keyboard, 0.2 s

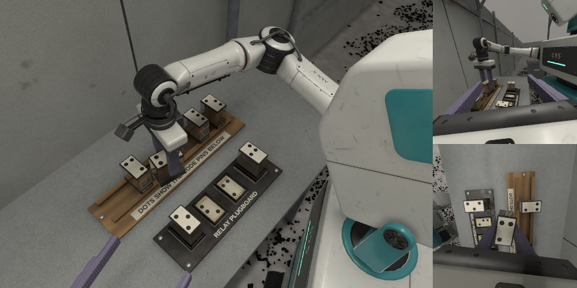R -102 686 436, -1 100 0, -60 -1 80, 44. L -99 556 160, 43 7 90, 90 -5 -43, 128. Base. Camera 878, 2 81 58, 100 -2 0

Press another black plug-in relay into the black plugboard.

R> d34 f8 w4 e18 x10
